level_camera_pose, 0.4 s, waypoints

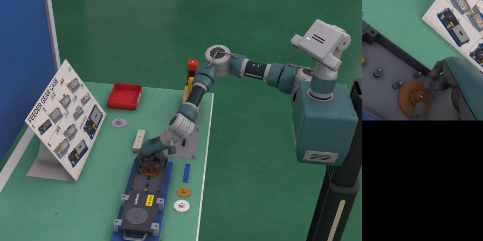R -77 1196 1283, -1 100 0, -99 0 11, 12, tips 17 27 107, 18 66 107, 6 43 74, -10 40 66, -21 39 60. Base. Camera 1236, 2 60 80, 100 -3 0
R481799571499600500401500511012t500500500i500500500m500500500r500500500l500500500 B500500500

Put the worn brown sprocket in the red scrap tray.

R481801571499600500401499511012r500500499
